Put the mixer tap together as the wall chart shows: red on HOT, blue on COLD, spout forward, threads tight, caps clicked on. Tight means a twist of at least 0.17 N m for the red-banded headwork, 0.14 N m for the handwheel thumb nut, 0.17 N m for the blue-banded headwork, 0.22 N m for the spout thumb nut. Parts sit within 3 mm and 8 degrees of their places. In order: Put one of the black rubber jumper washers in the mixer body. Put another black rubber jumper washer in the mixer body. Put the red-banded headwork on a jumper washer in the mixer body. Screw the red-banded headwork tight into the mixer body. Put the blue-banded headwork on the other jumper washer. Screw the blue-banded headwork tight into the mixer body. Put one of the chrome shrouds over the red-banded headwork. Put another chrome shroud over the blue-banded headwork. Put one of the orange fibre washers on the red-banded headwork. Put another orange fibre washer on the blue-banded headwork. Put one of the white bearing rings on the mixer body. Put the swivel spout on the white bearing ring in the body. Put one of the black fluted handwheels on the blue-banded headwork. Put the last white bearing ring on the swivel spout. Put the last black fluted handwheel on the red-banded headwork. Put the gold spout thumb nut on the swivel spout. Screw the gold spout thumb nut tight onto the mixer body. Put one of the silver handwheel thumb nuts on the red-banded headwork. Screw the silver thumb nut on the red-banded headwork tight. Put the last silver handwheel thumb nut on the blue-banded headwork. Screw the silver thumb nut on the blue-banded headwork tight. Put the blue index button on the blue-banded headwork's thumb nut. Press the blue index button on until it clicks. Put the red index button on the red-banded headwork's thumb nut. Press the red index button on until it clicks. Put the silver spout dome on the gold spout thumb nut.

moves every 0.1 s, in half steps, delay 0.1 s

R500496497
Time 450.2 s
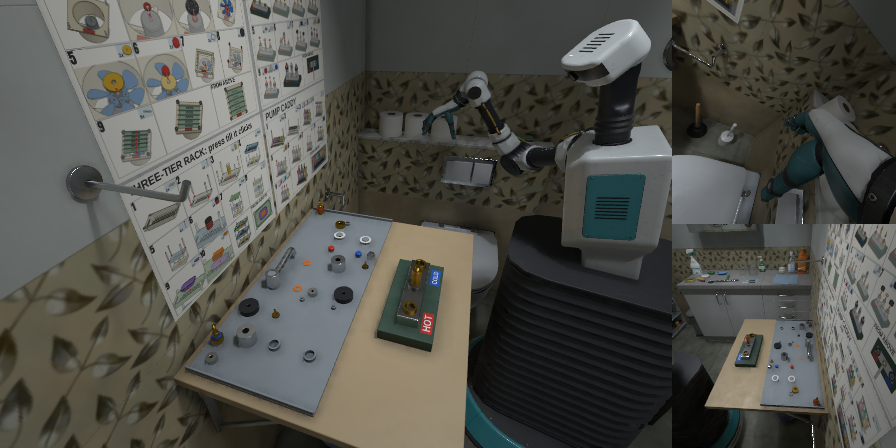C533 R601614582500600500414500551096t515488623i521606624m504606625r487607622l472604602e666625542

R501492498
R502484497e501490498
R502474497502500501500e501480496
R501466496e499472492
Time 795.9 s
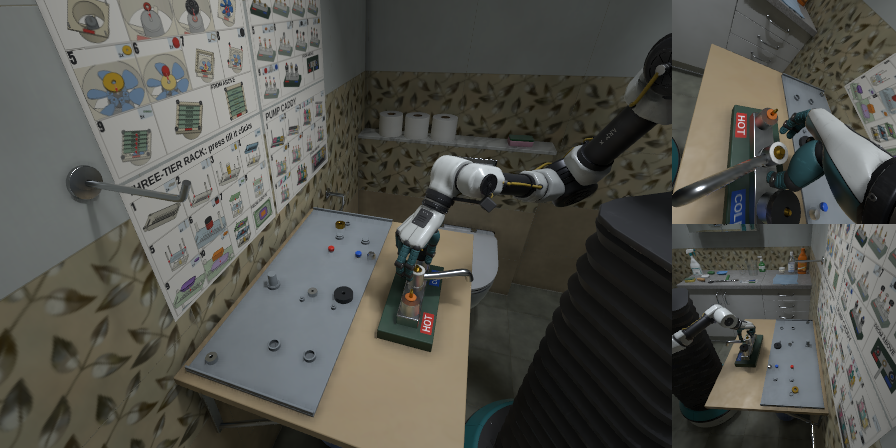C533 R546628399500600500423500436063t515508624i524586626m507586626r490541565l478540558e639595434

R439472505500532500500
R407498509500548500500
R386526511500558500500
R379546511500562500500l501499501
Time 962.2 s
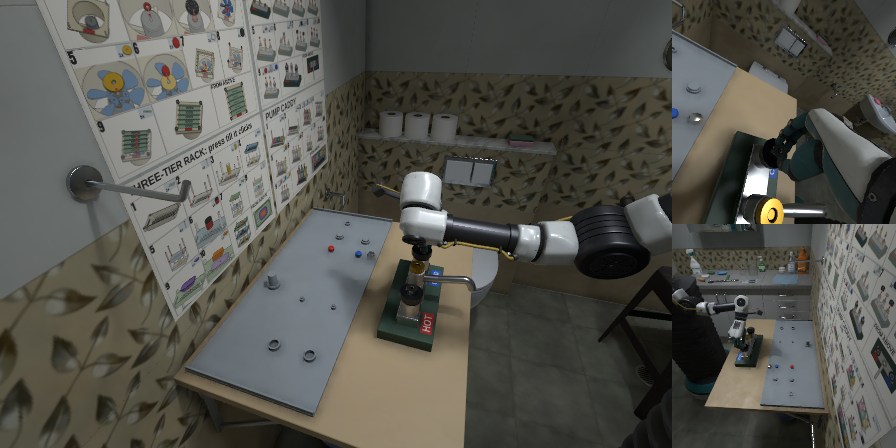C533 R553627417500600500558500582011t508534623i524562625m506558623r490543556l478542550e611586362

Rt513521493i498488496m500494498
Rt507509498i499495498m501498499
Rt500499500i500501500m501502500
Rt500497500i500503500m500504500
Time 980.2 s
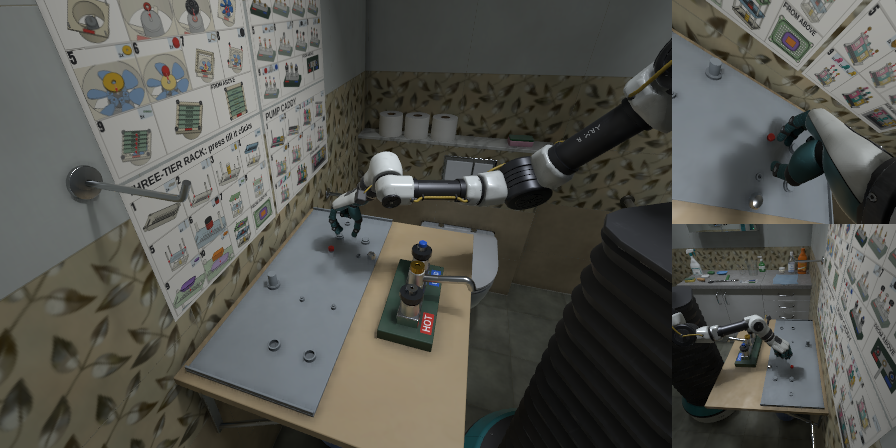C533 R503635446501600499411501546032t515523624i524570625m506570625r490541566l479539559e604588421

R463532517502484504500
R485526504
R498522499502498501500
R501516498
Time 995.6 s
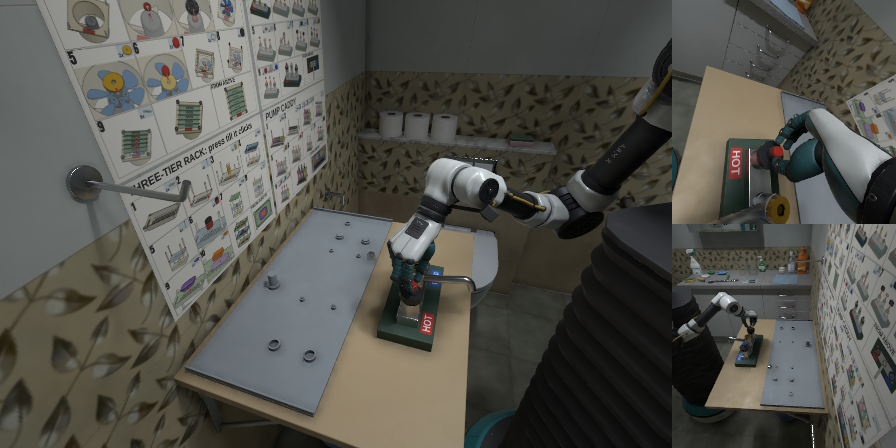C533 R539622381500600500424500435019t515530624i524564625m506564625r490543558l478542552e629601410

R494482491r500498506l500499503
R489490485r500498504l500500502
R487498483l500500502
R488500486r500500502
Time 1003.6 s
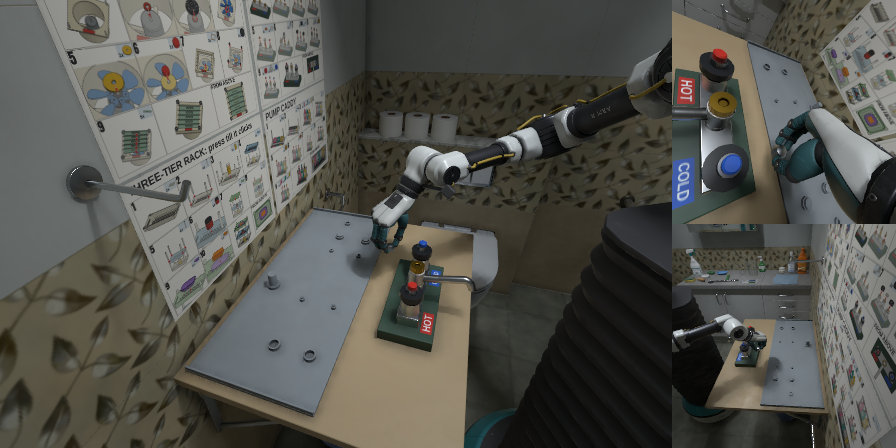C533 R534630422500600501411500454017t516530624i524563625m506561625r490543556l478542551e631572450

R534450429500548500500
R534452429500550500500
R534458433500548500500
R529468440500542500500
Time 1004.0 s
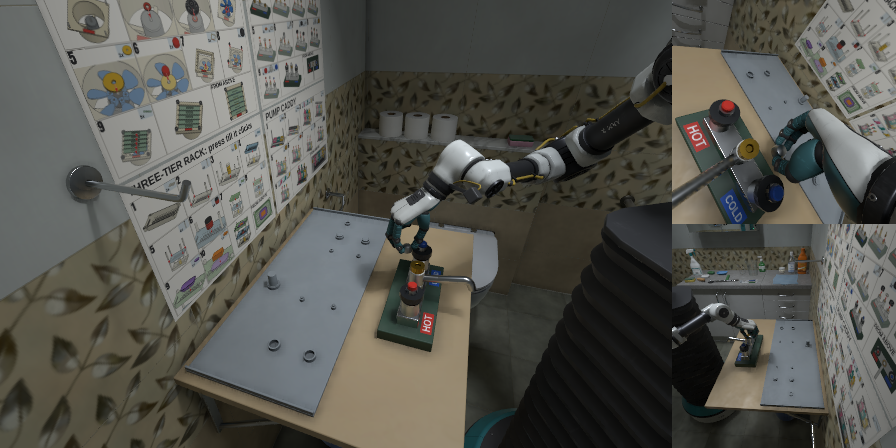C533 R542620407499600500401499488017t516530624i524563625m506561625r490543556l478542551e640583441

R524484450501532498500
R513504468500520497500
R505518486
R501520496501502498500
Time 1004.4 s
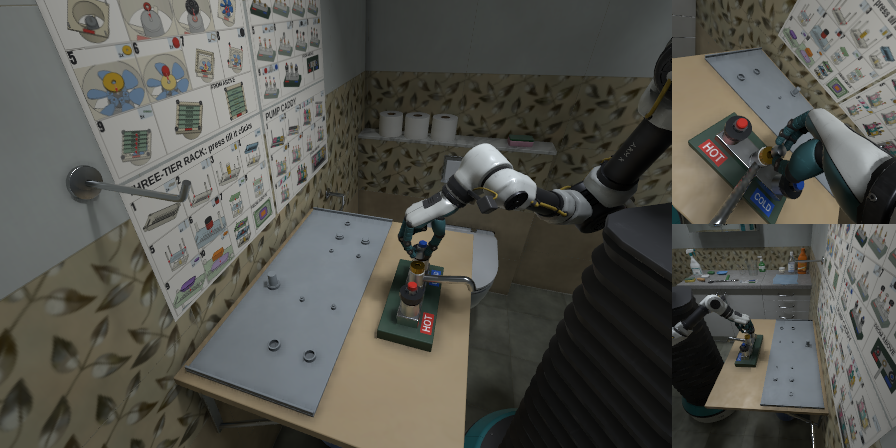C533 R546618399499600500400499508017t516530624i524563625m506561625r490543556l478542551e642600414

R498516499
R498510496
R501506496
R501502496
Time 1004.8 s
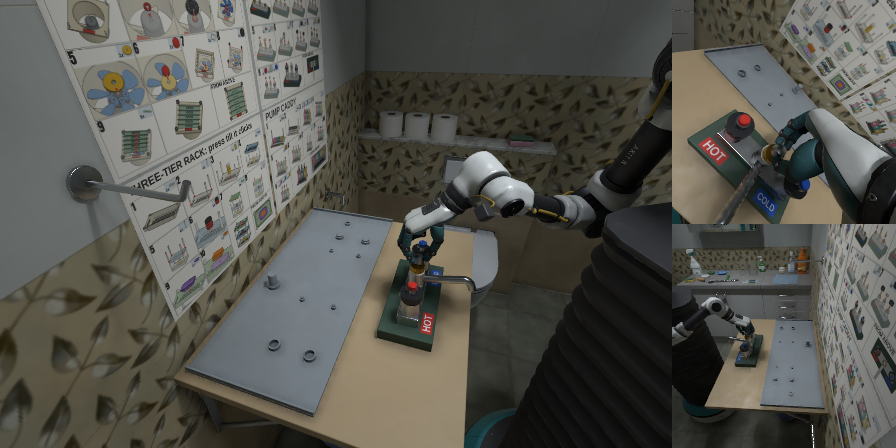C533 R546621399500600500400500508017t516530624i524563625m506561625r490543556l478542551e644601410

hold
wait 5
R497498498
hold
hold
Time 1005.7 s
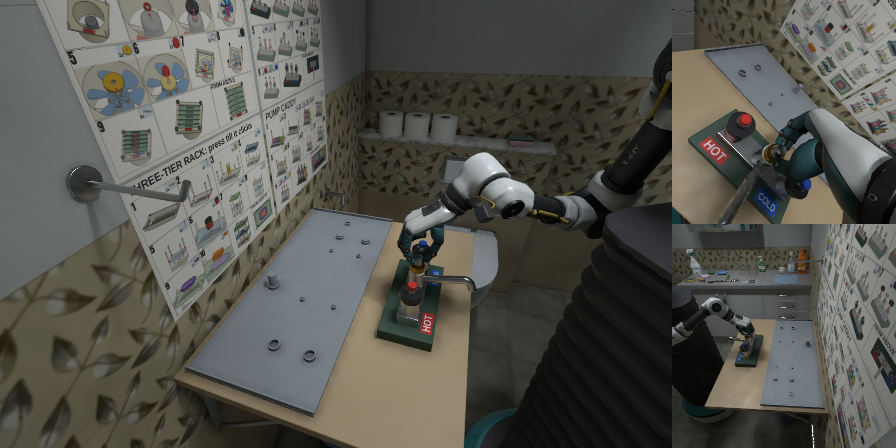C533 R546622399500600500400500508017t516530624i524563625m506561625r490543556l478542551e644601410

hold
R501498498
hold
R501500498
R501502498
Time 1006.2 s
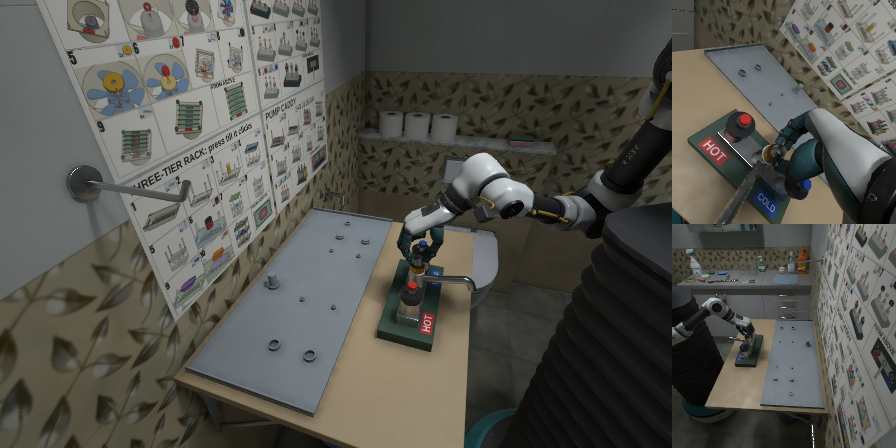C533 R546622399500600500400500508017t516530624i524563625m506561625r490543556l478542551e644601410

R500504497
R500504497
R500504497
R500504497
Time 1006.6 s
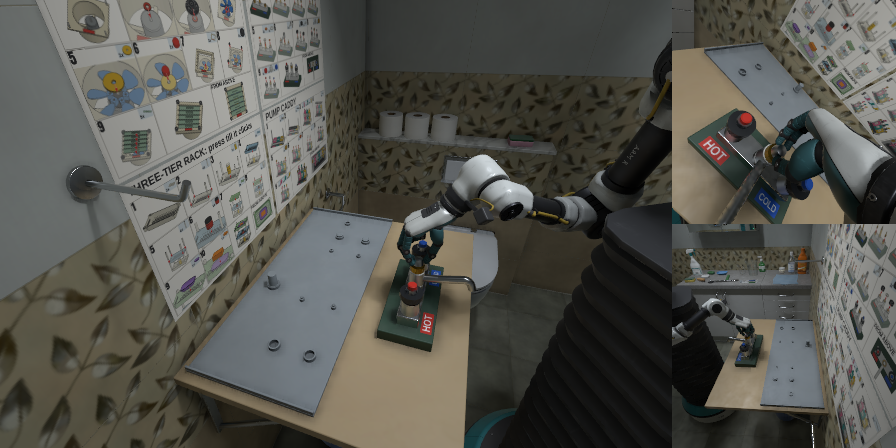C533 R546623399500600500400500508017t516530624i524563625m506561625r490543556l478542551e644601410

R500504497
R501506498
hold
hold
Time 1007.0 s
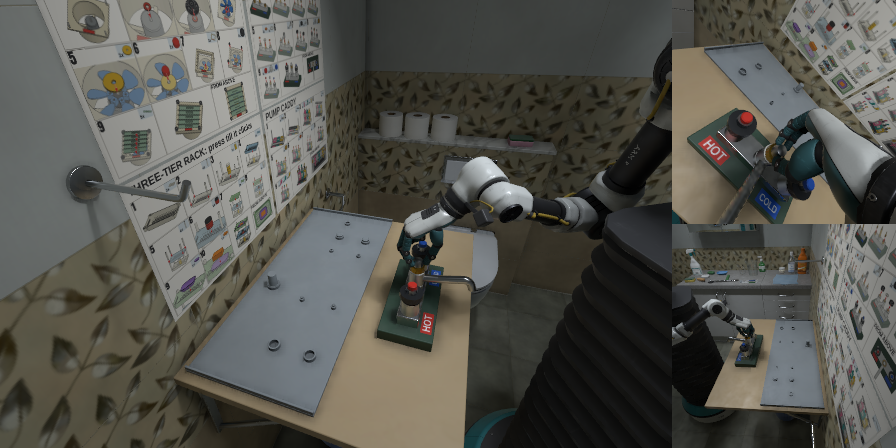C533 R546624399499600500400499508016t516530624i524562625m506561625r490543556l478542551e645601410

hold
R500498497t500511497i499494498m500494497
R500492497t500509498
R500492497m500495497
Rt500508498i499495498m500495498
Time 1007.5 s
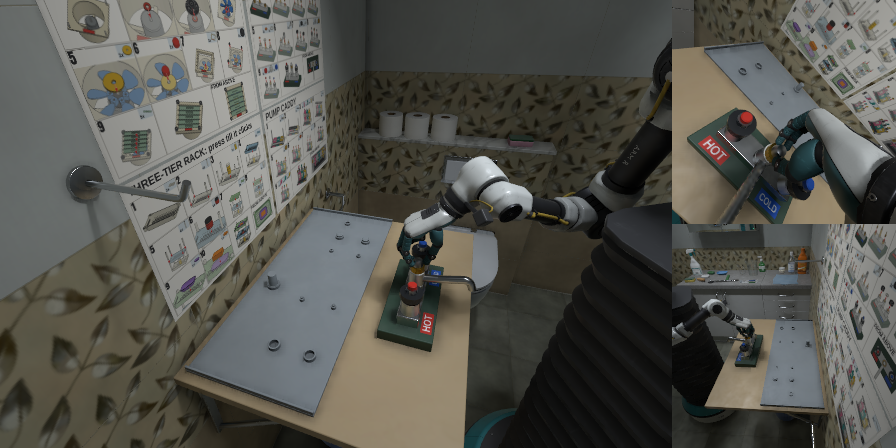C533 R546624399500600500400500508017t515530624i524563625m506561625r490543556l478542551e645601410

Ri499495499
Rm500496498
Rt500506499i500497499m500497499
Rt500502499i500499499m500499499
Rt500499500i500501500m500501500
Rt500497500i500503500m500503500
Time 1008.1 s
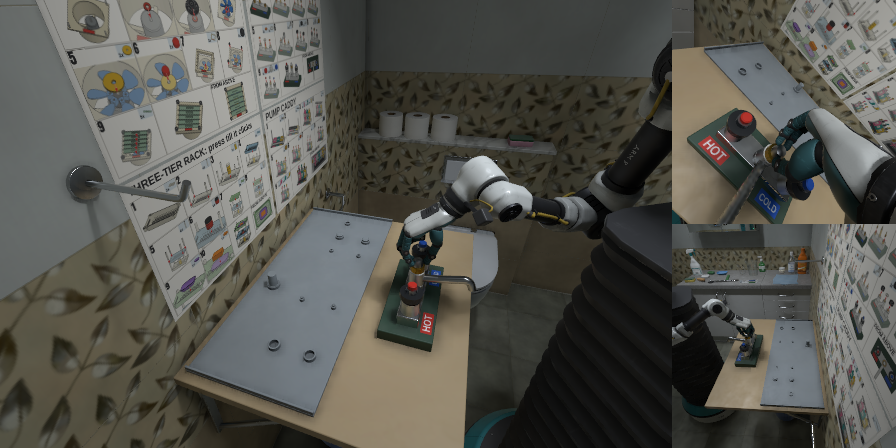C533 R546623399500600500400500508019t515529624i524563625m506562625r490543556l478542551e644601410

Rt500495500i500505500m500505500
Rt500484500i500516500m500518500r500498504l500498504
Rt500481500i500520500m500522500r500499503l500499503
Rt500485500m500517500r500498507l501498506
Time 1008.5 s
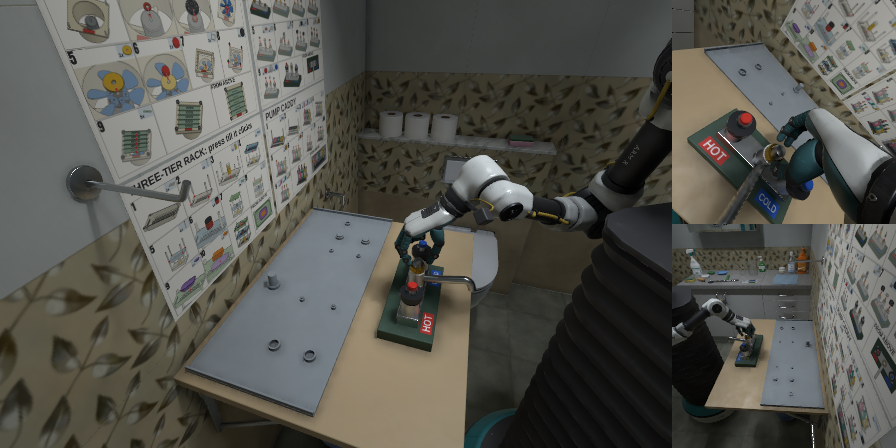C533 R546623399500600500400500508039t515519624i524573625m506573625r490542558l478541552e644601410

Rr500499504l501499503
Rr500500504l500500502
Rr500500502l500500502
Rr500500502
R501496498r500500502
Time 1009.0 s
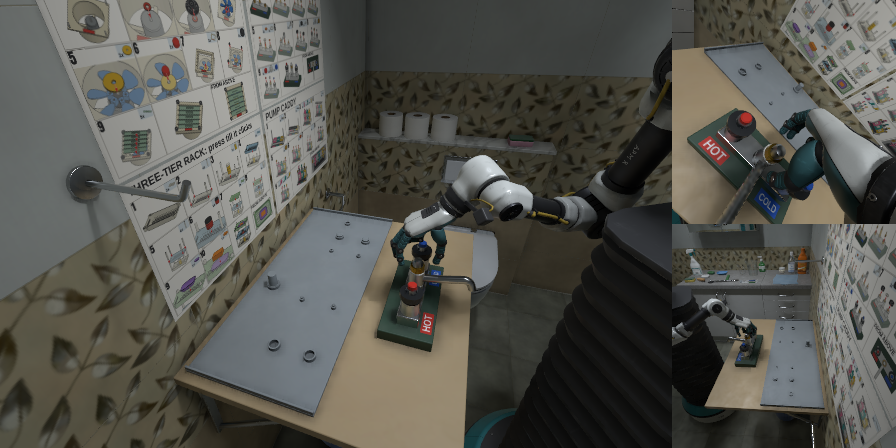C533 R546623399500600500400500508062t515508624i524585625m506585625r490541563l478540556e644601410

R501486498r500500502l500500502
R500474497r500499501
R493454493r500499501l501500501
R488436489
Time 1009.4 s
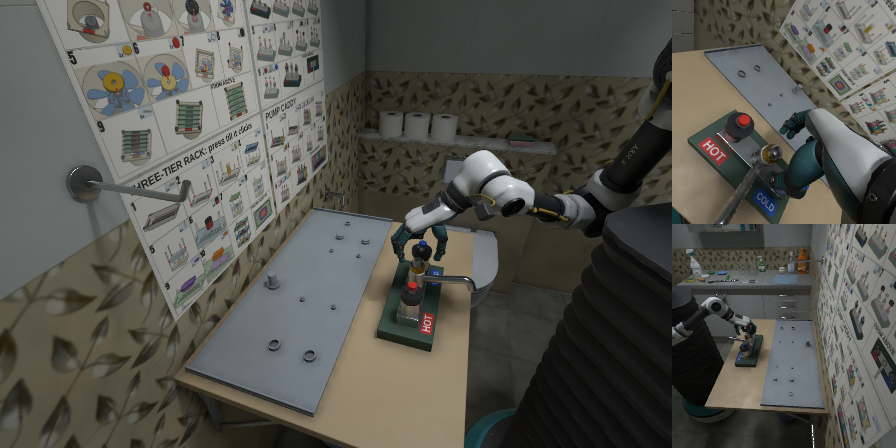C533 R546620399500600500400500509063t515508624i524585625m506585625r490541566l478539559e644601411

R480416483
R475410477
R475416477
R478430479
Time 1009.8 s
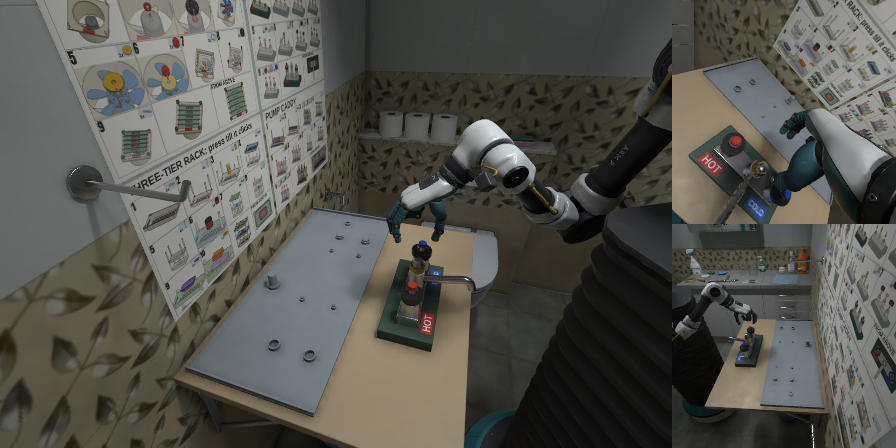C533 R542603396499600500400499508063t515508624i524585625m506585625r490540566l479539559e631602407

R485450487
R491468491
R496484495
hold
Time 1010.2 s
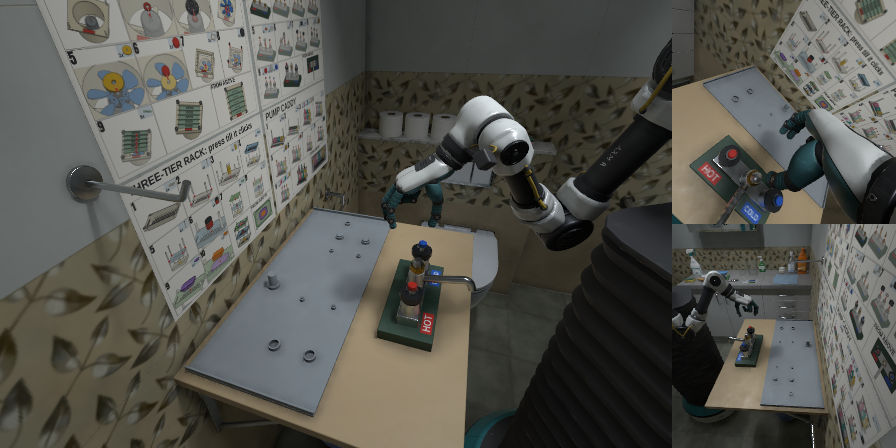C533 R538594394500600500400500508063t515508624i524585625m506585625r490540566l479539559e618601400

hold
hold
hold
hold
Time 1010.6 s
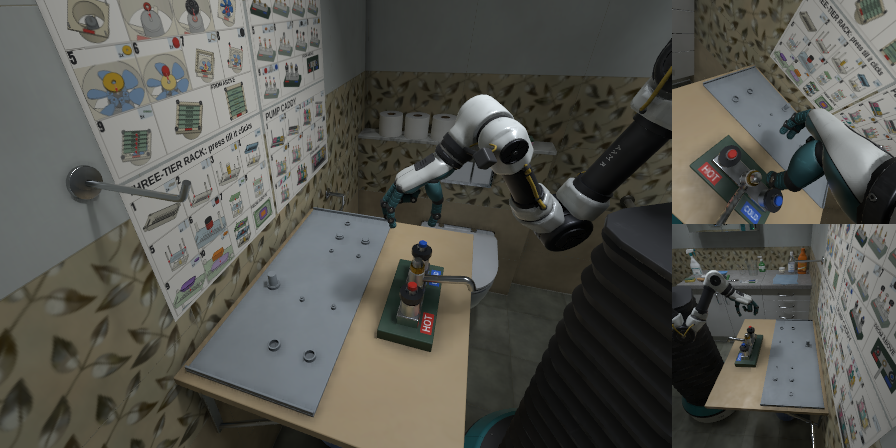C533 R538593394500600500400500508063t515508624i524585625m506585625r490540566l479539559e618601400

hold
hold
hold
hold
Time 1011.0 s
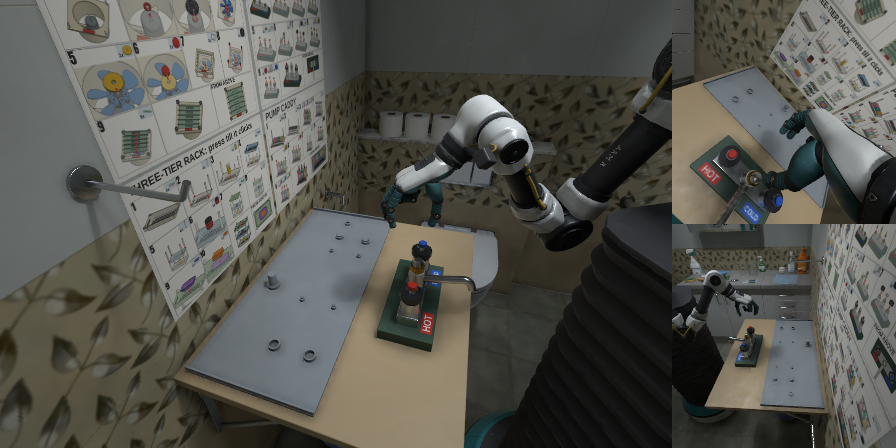C533 R538593394500600500400500508063t515508624i524585625m506585625r490540566l479539559e618601400

done
